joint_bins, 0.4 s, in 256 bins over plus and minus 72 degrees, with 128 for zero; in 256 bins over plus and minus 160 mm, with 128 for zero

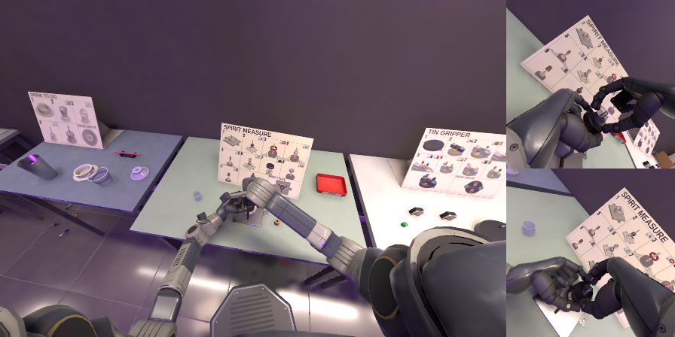R joints 30 25 -73 102 -1 -81 44, 466 -48 123, 0 1 -100, 100 5 0, 35, tips 15 22 124, 24 71 125, 7 72 125, -10 40 66, -22 40 59. L joints 26 4 -39 61 119 -48 -36, 464 -44 96, -1 -100 0, -100 1 -1, 28, tips 15 -17 124, 16 -75 125, 7 -45 62, -10 -43 56, -22 -42 50. Torso joints 723. Base. Head -9 50. Camera 109 -12 731, 64 -10 -76, -15 -99 0

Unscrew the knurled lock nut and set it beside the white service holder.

80 141 156 103 114 81 205 92 128 128 128 128 128 128 128 128 128 128 128 128 128 128 128 128 128 128 129 127 128 128 34 128 128 128 128 128 128 128 128 128 128 128 128 128 128 128 127 128 128 128 128 128
